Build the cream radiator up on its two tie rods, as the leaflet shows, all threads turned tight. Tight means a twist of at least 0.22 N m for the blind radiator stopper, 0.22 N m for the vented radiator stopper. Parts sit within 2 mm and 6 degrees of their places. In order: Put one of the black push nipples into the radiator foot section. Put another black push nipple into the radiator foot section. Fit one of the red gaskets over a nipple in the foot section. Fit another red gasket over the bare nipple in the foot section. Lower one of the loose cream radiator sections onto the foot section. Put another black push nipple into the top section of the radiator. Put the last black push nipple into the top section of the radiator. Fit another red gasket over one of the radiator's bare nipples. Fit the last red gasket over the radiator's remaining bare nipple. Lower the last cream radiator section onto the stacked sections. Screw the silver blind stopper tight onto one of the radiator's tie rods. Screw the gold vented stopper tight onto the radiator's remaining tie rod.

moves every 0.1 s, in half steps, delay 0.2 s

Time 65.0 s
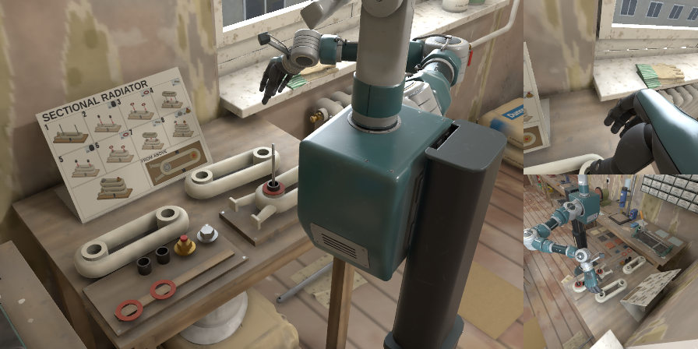C536 R500681591457590498496501600048t515502625i521568625m504563625r488561621l474565607e602635541

R465534489493470485500l499503501
R463538489493470485500
R461540489493470485500
R461538489493470483500
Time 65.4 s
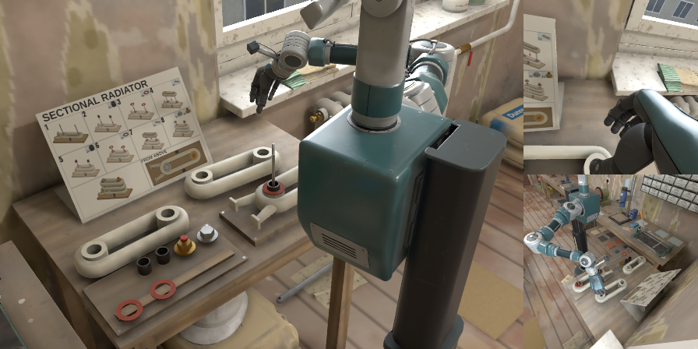C536 R493688589468594486477507597048t515502625i521568625m504563625r488561622l472570609e595639544

R461538487493468483500
R461538487493468483500
R461540487493470485500
R461538489493470485500
